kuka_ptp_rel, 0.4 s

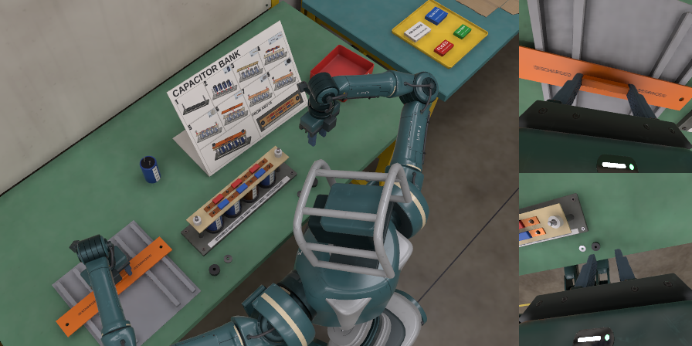R joints 124 56 -87 116 -58 109 -115, 334 -228 171, -1 -1 -100, 2 -100 1, 34. L joints 113 71 -106 93 -83 96 -158, 447 427 34, -1 1 -100, 1 -100 -1, 79. Torso joints 243. Base. Camera -191 476 1394, 39 -35 -85, -69 -72 -1

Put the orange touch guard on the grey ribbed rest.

L: PTP_REL {A1 0.16, A2 0.12, A3 0.13, A4 0.33, A5 -0.26, A6 0.04, A7 0.22}
L: GRIP(69.4)
